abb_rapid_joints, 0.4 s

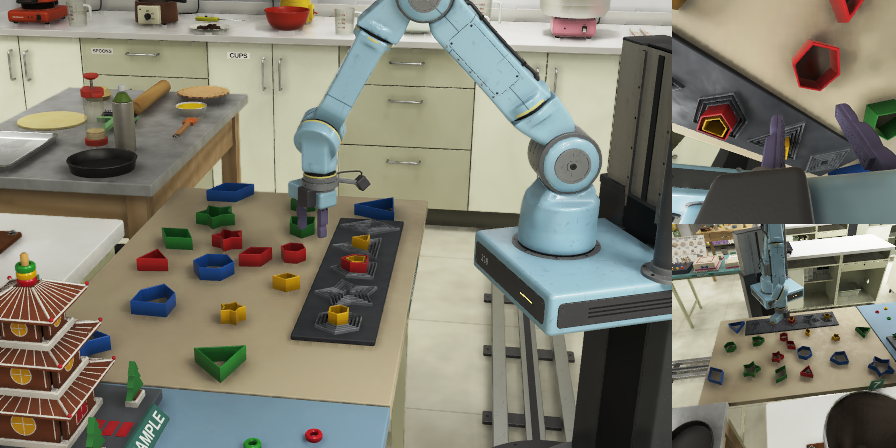R joints 13 37 -7 116 2 32 -60, 492 -146 865, 0 0 -100, 41 -91 0, 52. Torso joints 512. Base. Camera 919 1495 1527, -25 -90 -36, -96 27 0
MoveAbsJ [13.1,36.7,-7.5,116.1,1.8,32.4,-60.2], vmax, fine, tool0;
g_MoveTo 51.5;
Set_torso [511.9];
Set_base [0.0,0.0,0.0];

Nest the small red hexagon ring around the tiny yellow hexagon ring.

MoveAbsJ [13.5,40.3,-5.8,109.4,-1.3,35.3,-64.3], vmax, fine, tool0;
Set_base [0.0,-0.1,0.0];
